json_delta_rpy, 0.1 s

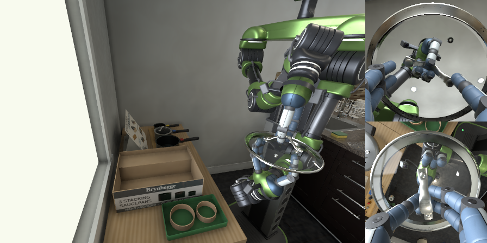R 504 301 565, 0 0 -100, -94 -35 0, 5, tips 0 -12 145, 12 11 147, -12 10 146. L 504 299 517, 0 0 100, 0 100 0, 80, tips 0 46 148, 12 -51 149, -12 -51 149. Base. Camera 923 515 768, -44 -80 -40, -88 47 3

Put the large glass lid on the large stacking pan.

{"right": {"position": {"x": 2.0, "y": -2.2, "z": 7.6}, "middle": {"middle_x": 0.0, "middle_y": 2.3, "middle_z": 0.4}}, "left": {"grip": 0.79, "thumb": {"thumb_x": 0.0, "thumb_y": 2.4, "thumb_z": 0.0}, "index": {"index_x": 0.0, "index_y": -1.2, "index_z": -0.2}, "middle": {"middle_x": 0.0, "middle_y": -1.0, "middle_z": -0.3}}}
